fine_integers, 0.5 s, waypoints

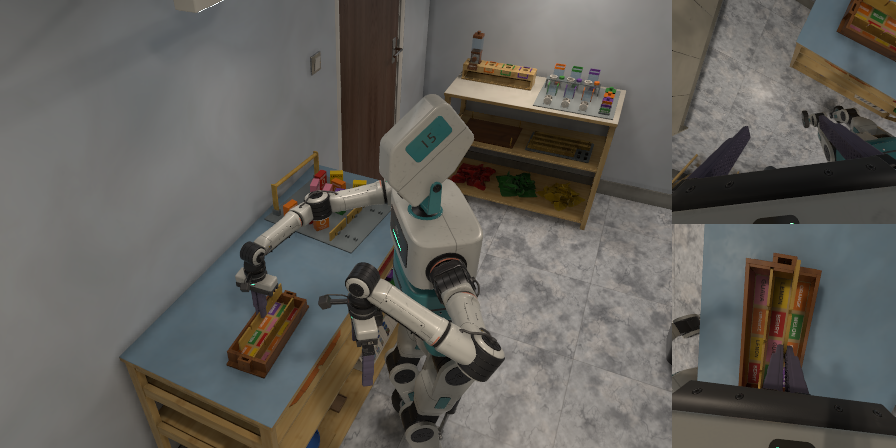R 583 -60 100, 0 0 -100, 85 -52 0, 5. L 330 400 376, 0 0 -100, 0 -100 0, 128. Base. Camera 498 1281 1481, -10 -79 -61, -99 15 -2
58268,-6014,10035,-27353,-15399,-22,464,32993,39965,37628,31405,14,1,12800,0,0,0

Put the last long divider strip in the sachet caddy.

58258,-6001,9027,-27350,-15402,-23,605,33008,39973,37623,31406,13,1,12800,0,2,4
